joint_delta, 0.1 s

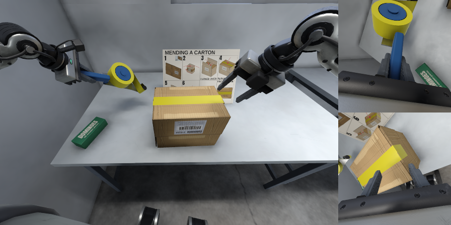R joints 76 45 -58 108 -95 87 73, 475 -128 253, 25 36 -90, -18 -89 -41, 65. L joints 95 84 -88 109 -102 59 -43, 499 402 243, 62 -6 -78, -74 -35 -57, 22. Torso joints 387. Base. Head 10 46. Camera 120 14 491, 69 12 -72, 18 -98 0

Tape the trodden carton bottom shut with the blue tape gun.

R488510518426567511475500 L509471459471460490646478 T499 B500500500
